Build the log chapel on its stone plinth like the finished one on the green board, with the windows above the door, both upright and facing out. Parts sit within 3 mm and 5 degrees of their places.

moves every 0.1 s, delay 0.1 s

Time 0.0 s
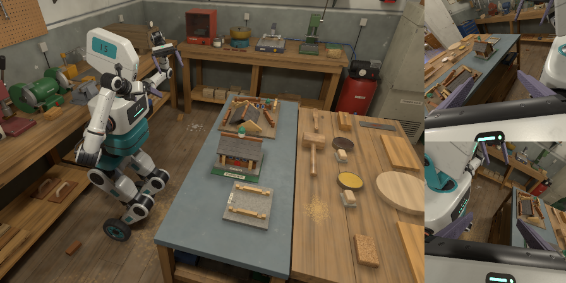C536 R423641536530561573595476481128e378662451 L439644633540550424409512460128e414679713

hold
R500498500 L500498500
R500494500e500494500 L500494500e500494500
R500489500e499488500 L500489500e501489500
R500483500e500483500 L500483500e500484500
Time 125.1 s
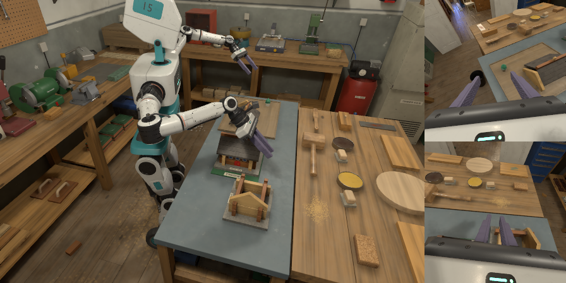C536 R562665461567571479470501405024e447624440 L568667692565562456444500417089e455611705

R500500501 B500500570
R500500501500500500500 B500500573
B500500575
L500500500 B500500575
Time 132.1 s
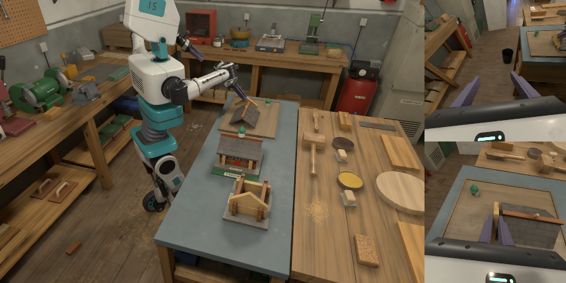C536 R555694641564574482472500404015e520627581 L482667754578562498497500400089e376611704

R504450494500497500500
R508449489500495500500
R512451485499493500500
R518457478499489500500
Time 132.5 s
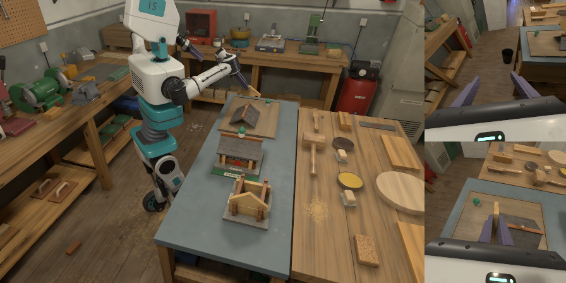C536 R557673638565574486478501402015e523615575 L481667754578562498497500400089e376611704

R522464471500486500500e517475449
R525469467500485500500
R526472465499484500500
R526474465499483500500
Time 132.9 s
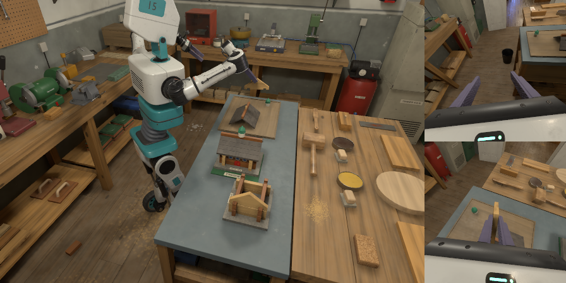C536 R567657625567574500500500400015e529604554 L482667754578562497497500400089e376611704

R526474466500483500500
R525475467500484500500
R523476469499485500500
R519480474499487500500
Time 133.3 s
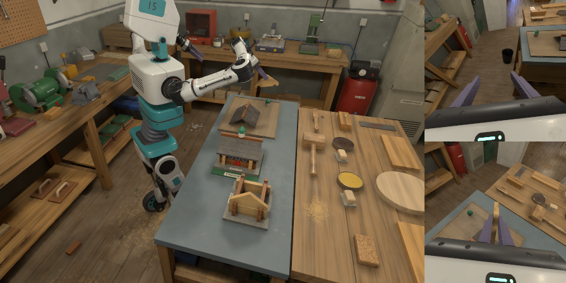C536 R580644608564574519528500404015e532604521 L482667754578562497497500400089e376611704

R515485480500490500500
R510490486500494500500
R506493492500496500500
R503497497
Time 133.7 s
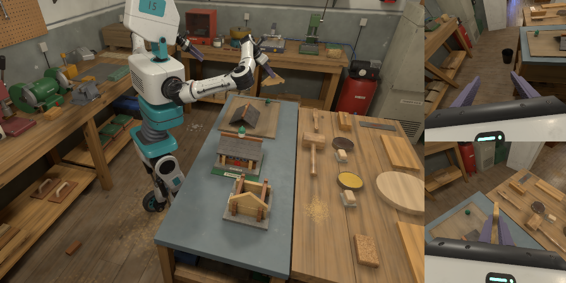C536 R584639602561575526539500408015e531606512 L482667754578562498497500400089e376611704

hold
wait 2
B500500499
B500500494
B500500485
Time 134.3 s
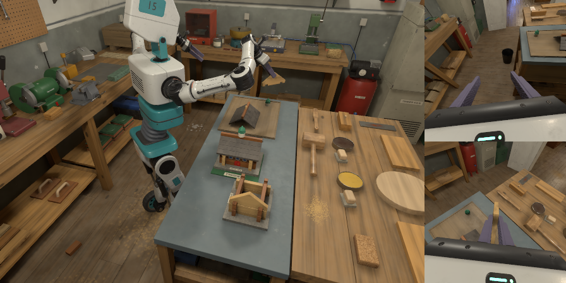C536 R585639601561575526539500408015e531606512 L482667754578562498497500400089e376611704

B500500475
R500500498 L501500499 B500500465
B500500455
L501500499 B500500446
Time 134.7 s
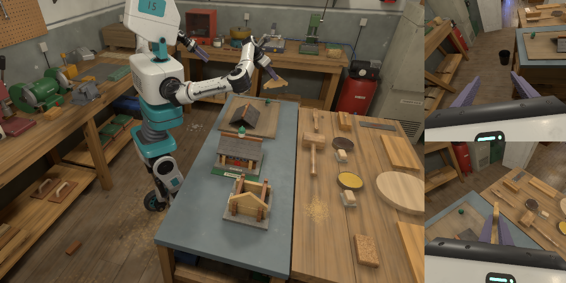C536 R586639589563575521532500405015e526606504 L494667749578562492490500401089e386611707

R501499499 B500500439
L501500499 B500500433
R500500499 B500500428
B500500425
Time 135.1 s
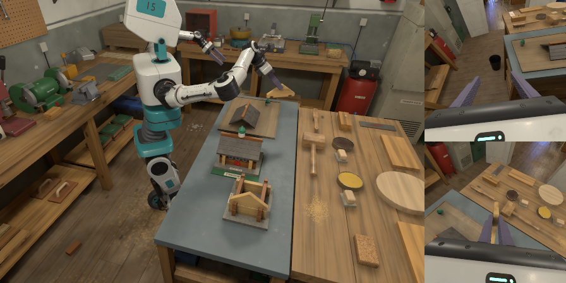C536 R586639558566575510514500401015e511606485 L525668732575562478472500404089e411611710

L500499500 B500500423
B500500422
B500500423
L500500500 B500500425
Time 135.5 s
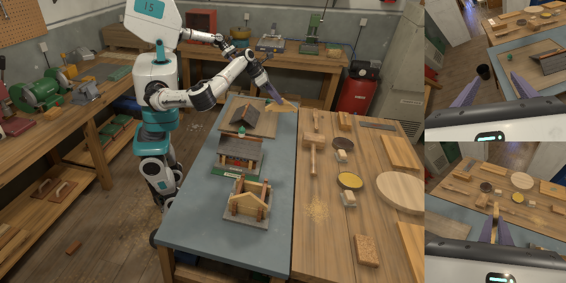C536 R577639518566575494491500400015e487607465 L559667702568562461450500414089e443610708

B500500429
B500500434
B500500441
B500500449
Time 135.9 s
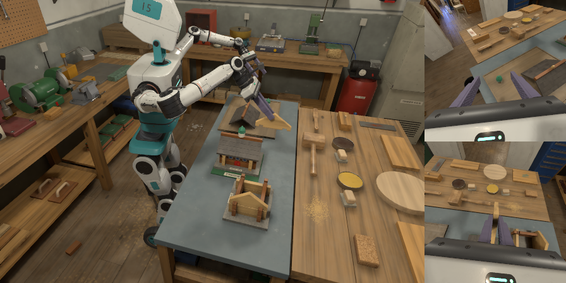C536 R561639485563575480469500405015e461607453 L584667668557562447432500427089e472610699

R500499501 B500500458
L499500502 B500500467
R501500501 B500500477
R501500501 B500500487
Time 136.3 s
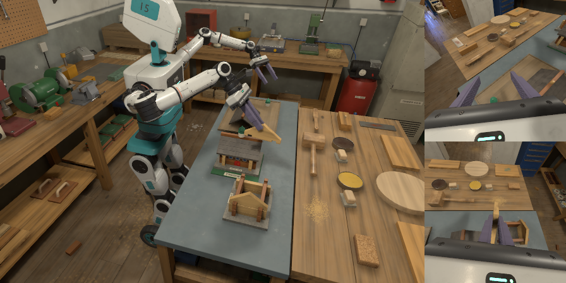C536 R547639466560575471457500410015e445606448 L595667645550562440423500436089e488610691

R501500502 L500500502
hold
hold
hold
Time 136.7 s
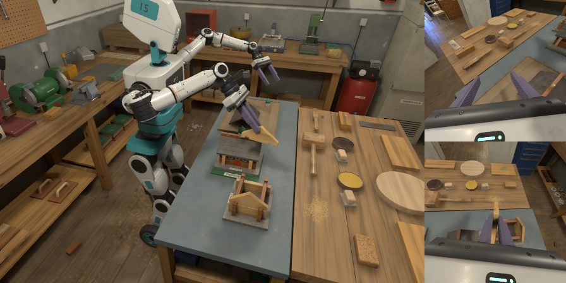C536 R545639464559575470455500411015e442606448 L596667641548562438421500438089e490611690

hold
R499505498500499500500
R499511496500498500500
R498522491500496500500
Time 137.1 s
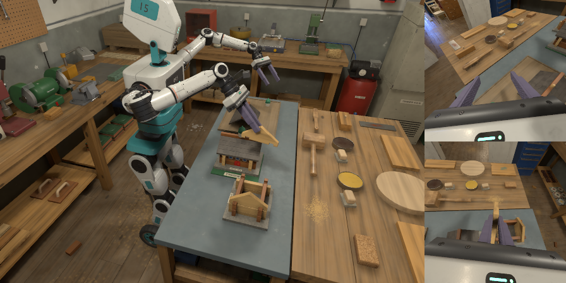C536 R545640464559575470455500411015e442607447 L596667641548562438421500438089e490611690

R497532487500494500500
R496541483500493500500
R496546482500492501500
R496547484500493501500
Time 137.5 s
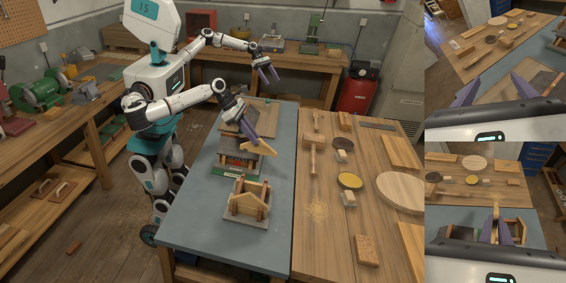C536 R544653458561575475462500407015e436615442 L596667641548562438421500438089e490611690

R497545489500495500500e486516493
R498539494500497500500
R499530497500498500500
R500520499
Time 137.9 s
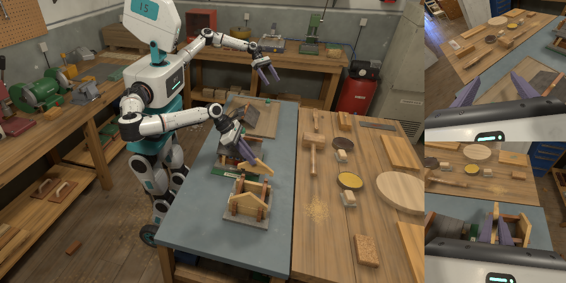C536 R543675453563575480470499404015e430624439 L596667641548562438421500438089e490611690

R500512500
R500505500
hold
hold
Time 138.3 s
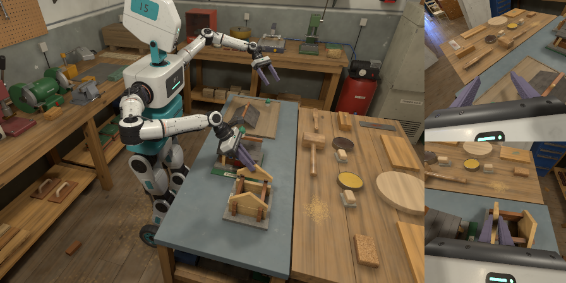C536 R543679453563575480471499404015e430625439 L596667641548562438421500438089e490611690

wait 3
R499504500
R499508500500500499500
R500510500
R500511500
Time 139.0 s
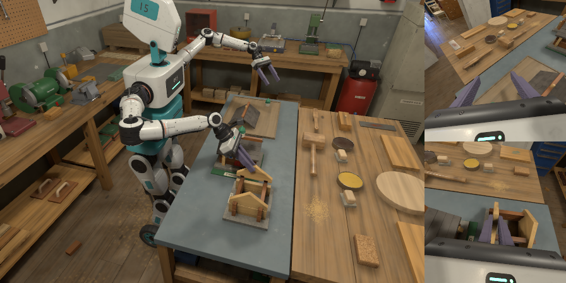C536 R543681453564575480471500404015e430626439 L596667641548562438421500438089e490611690

R500511500
R500509500
R500507500
R500505500
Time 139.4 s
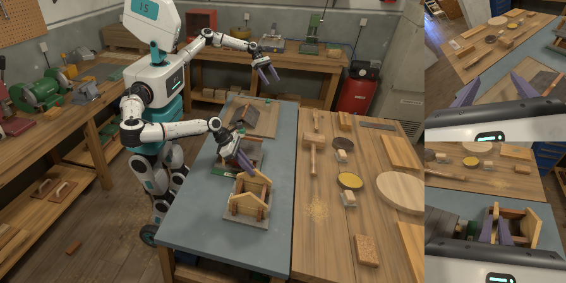C536 R543685453564575480471500404015e430627439 L596667641548562438421500438089e490611690

R500503500
hold
hold
R499501500500500500521
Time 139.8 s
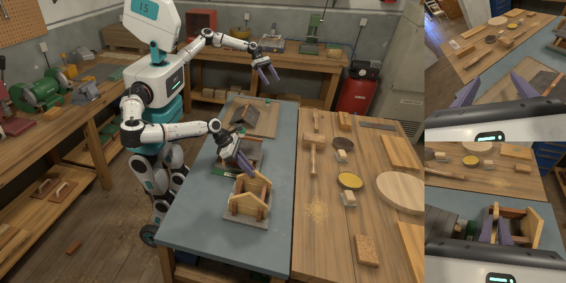C536 R543687453564574480471499404015e430628438 L596667641548562438421500438089e490611690

hold
hold
hold
hold
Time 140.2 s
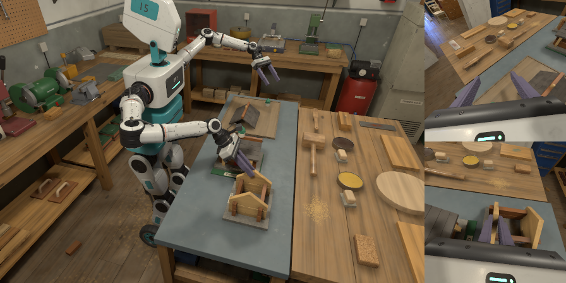C536 R543687453564574480471500404025e430628438 L596667641548562438421500438089e490611690

R501499500
hold
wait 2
R500495500 L495499498500501500500
R500488500 L489497496499502499500
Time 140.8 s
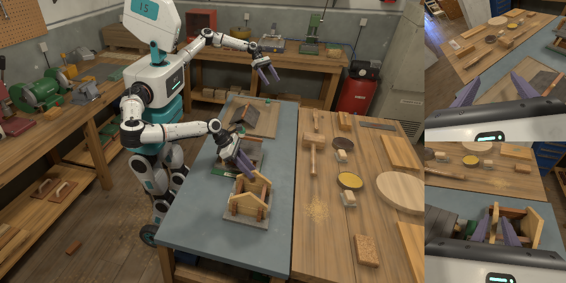C536 R543687453564574480471499404036e430628438 L596667641548562438421500438089e490611690

R499477500 L480494492497504498500
R499470500e498487501 L473492488496506498500
R497474499500502499500 L472492487497506498500
R496483498499503499500 L474492489497505498500e481520515
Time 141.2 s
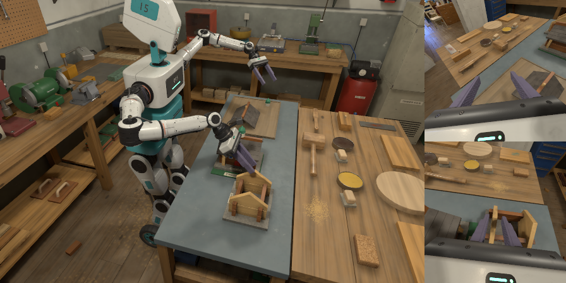C536 R543678453564574480471500404036e430625439 L588665638546559434418500443089e484614695

R495488497499503499500 L475493489497505498500e482525514
R493488497499504498500 L474494488497507499492e486521510
R486490494499508496500 L468495483497511499500e487513507
R480492491498512494500 L463498479497515499480
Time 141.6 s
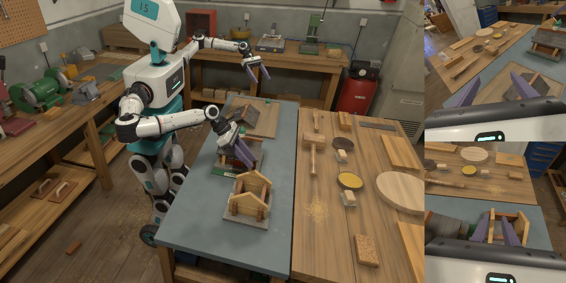C536 R540671452564573476466499406036e427623438 L577662633542554427414500450089e476623701

R477494489497514494500 L466502477499517500500
R478495489497514494500 L473508481501518500488e512554498
R481497491497512495500 L481514487502517501500e522581488
R485497494498509496500 L487516488503516501488e526562481
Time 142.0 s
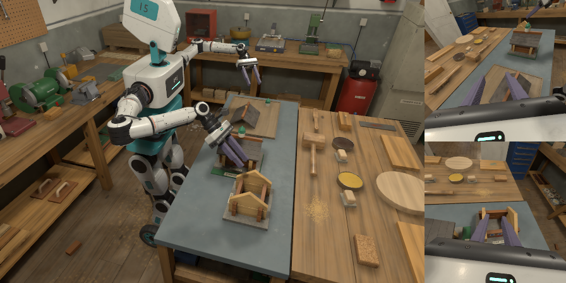C536 R529668447565564459446500416036e420625437 L562664623521553418403501475057e478644700

R490498495498506498500 L489516486504517501500
R494500496499504499500 L489516486504518500491
R498501499 L491518488504517500500
L492519489505516500500
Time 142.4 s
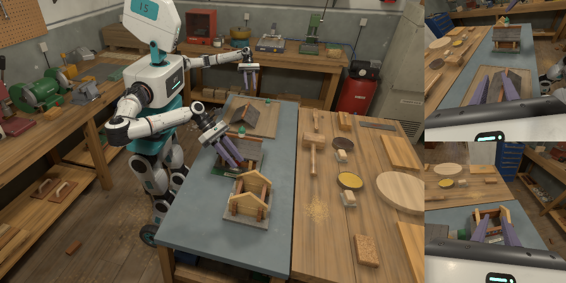C536 R526667445563561453440500420036e420625437 L557670618502557418400501498036e487654693

L492519489505516500500
L493519490504515500500
R500500500 L494519493503511499500
L496518495502508499500
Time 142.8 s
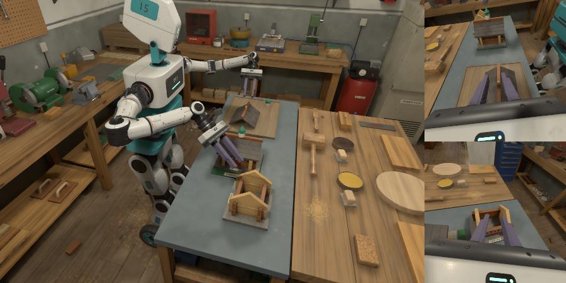C536 R526667445563561452439500420036e420625437 L554680612481563425403500525036e498660682

L497514497501505500500
L499509498501502500500
L500505500
hold
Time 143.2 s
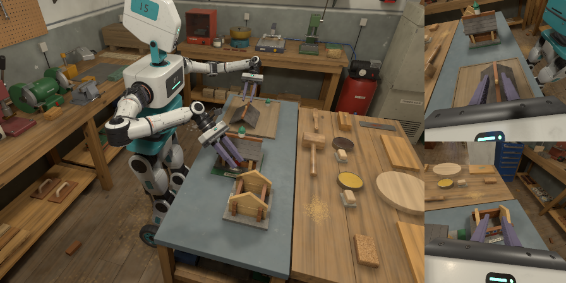C536 R526667445563561452439500420036e420625437 L553685611477564427405500531036e499661681

L500500500500500500500
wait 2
L500499500
L500495500
L500489500
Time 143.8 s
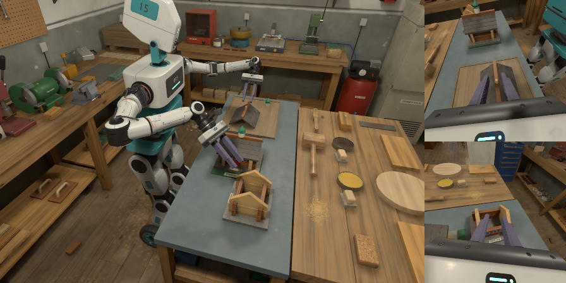C536 R526667445563561452439500420036e420625437 L553685611477564427405500531036e499661681

L500480500
L500472500
L500471500
L500476500
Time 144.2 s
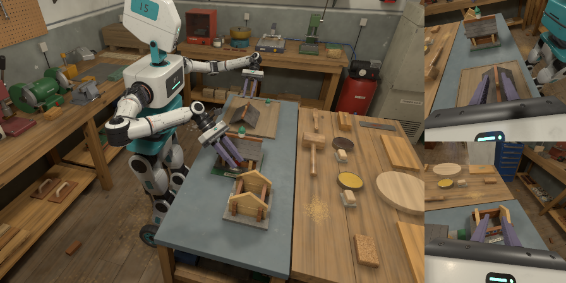C536 R526667445563561452439500420036e420625437 L553677611477564427405500531036e500658680

L500487500
L500500500
L500515500
L500526501
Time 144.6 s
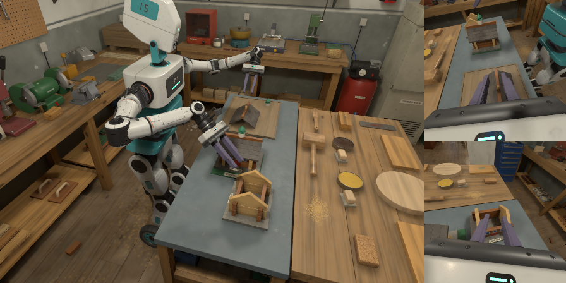C536 R526667445563561452439500420036e420625437 L553672611477564427405500531036e501657680

L500528501
L500525500
L501518500
L500511500
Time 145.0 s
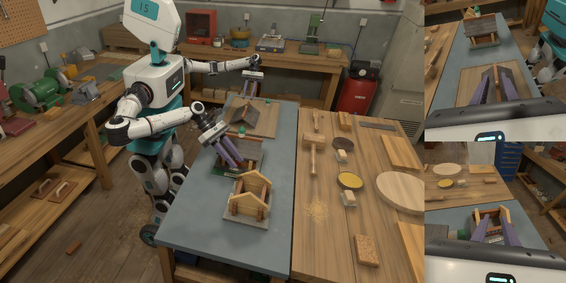C536 R526667445563561452440500420036e420625437 L553682612477564427405500531036e499660681

L500505500
hold
hold
L500500500
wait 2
L499503498
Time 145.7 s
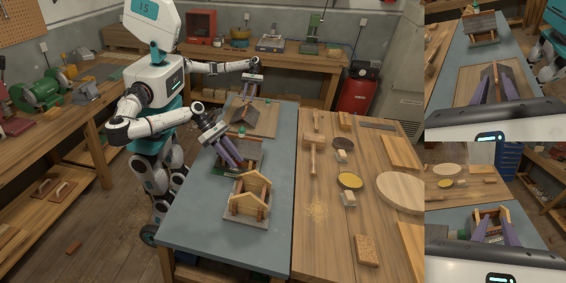C536 R526667445563561452439500420036e420625437 L553685612477564427405500531036e499661681

L498508496
L497514493
L497520492
L498521495
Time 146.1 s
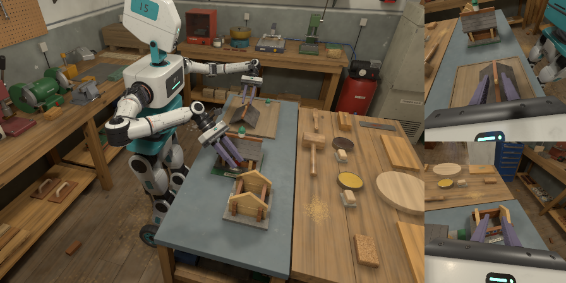C536 R526667445563561452439500420036e420625437 L552689609477564427405500531036e498662681

L499519499
L500514500
L500509500
hold
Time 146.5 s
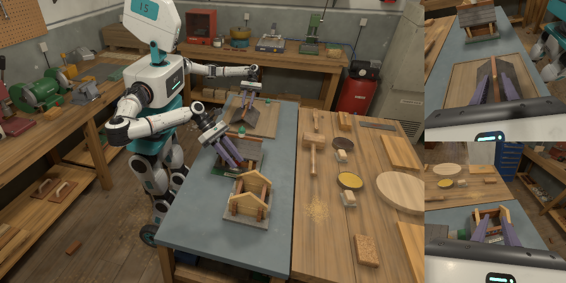C536 R526667445563561452439500420036e420625437 L551697609476564427405500531036e497665680

hold
L500500500500500500464
hold
hold
hold
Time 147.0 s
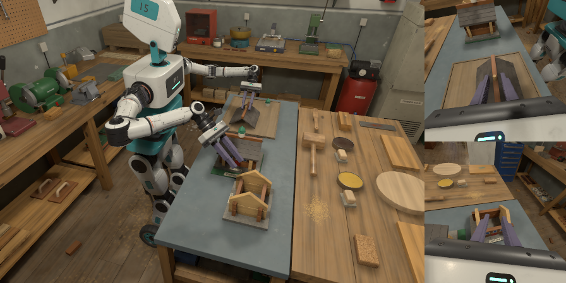C536 R526667445563561452439500420036e420625437 L551697609476564427405500531021e496665680

hold
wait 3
L500494500
L500487500
L501475499
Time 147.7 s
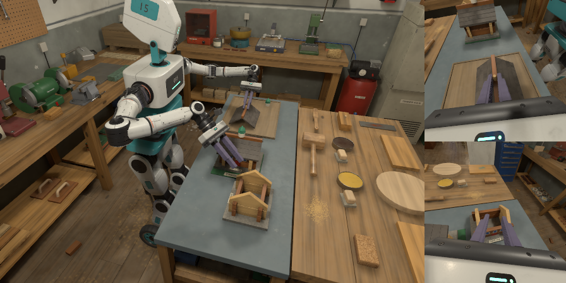C536 R526667445563561452439500420036e420625437 L551696609476564427405500531014e497665680

L501464497
L505456490500498500500
L509453482499496500500
L514457473499494500500
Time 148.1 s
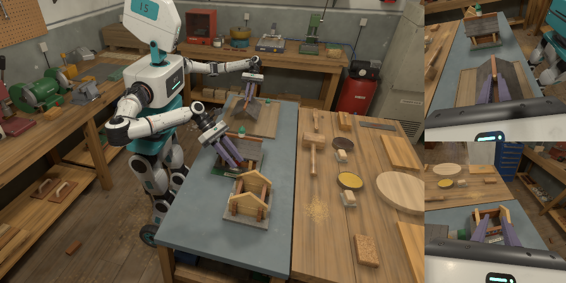C536 R526667445563561452439500420036e420625437 L553680606478565427404500529014e500661680

L518462467499493500500
L521468461499492500500
L522473458500491500500
L523476456500491500500
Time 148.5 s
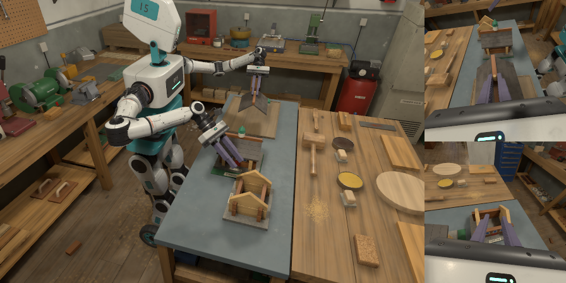C536 R526667445563561452439500420036e420625437 L561664590486564425402500518014e509656671

L524476456499490499500
L523477457499490499500
L523477457499491500500
L524476457499491500500
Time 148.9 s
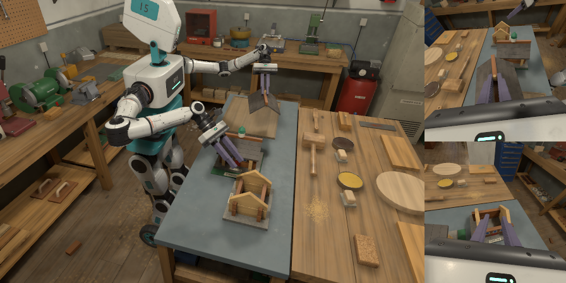C536 R526667445563561452439500420036e420625437 L571654571497564424400500504014e518651657

L524476457500490499500
L522478459500490499500
L521479462499491499500
L518482468499493500500
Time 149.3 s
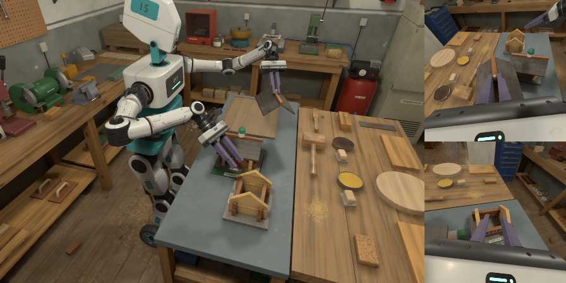C536 R526667445563561452439500420036e420625437 L582644552507564424400500490014e524642642

L514486475500495500500
L510492484500496499500
L506495491
L503497497499499500500
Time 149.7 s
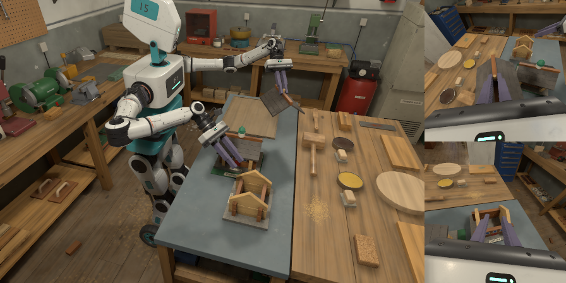C536 R526667445563561452439500420036e420625437 L587639542513564425401500483014e525634631

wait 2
L499500500
hold
B500500493
B500500481
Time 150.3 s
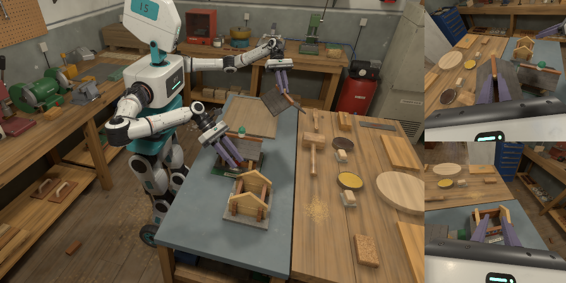C536 R526667445563561452439500420036e420625437 L587638542513564424401500483014e525634630

R499500499 B500500467
L499499498 B500500455
R498500499 L499499498 B500500444
B500500436
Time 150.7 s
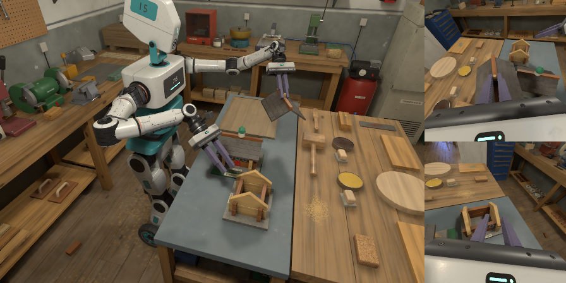C536 R513667436558561447432500426036e407625437 L584638527506564423400500492014e530634620

L499499499 B500500430
B500500428
B500500427
L500499500 B500500429
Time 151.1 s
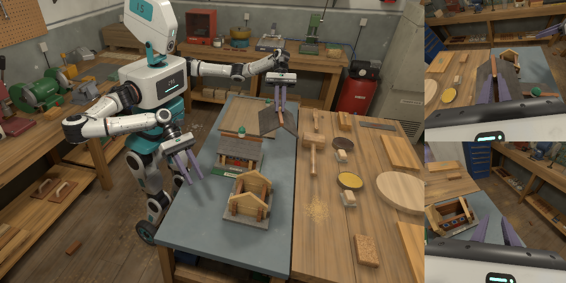C536 R481667419546561436419500442036e378625443 L570638493490564424401500513014e537634595

B500500434
B500500442
B500500451
L501499502 B500500463
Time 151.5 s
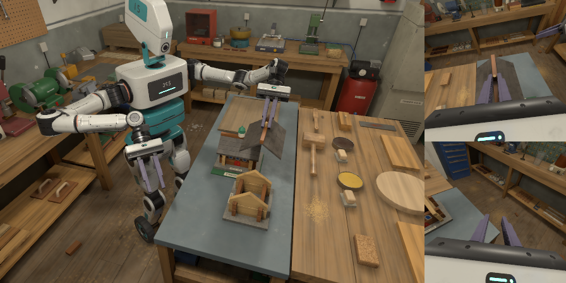C536 R448667409532561428409501460036e352625454 L550638463475564428406500533014e538633570

R501500500 B500500476
B500500489
R502500501 L502500502
hold
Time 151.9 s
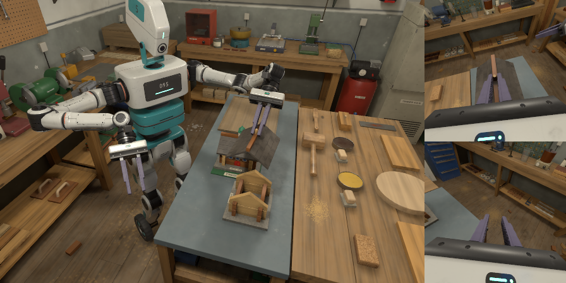C536 R435667407526561426406501467036e342625460 L540638453469564430409500541014e538634561

hold
hold
L499503497
L499508493500499500500
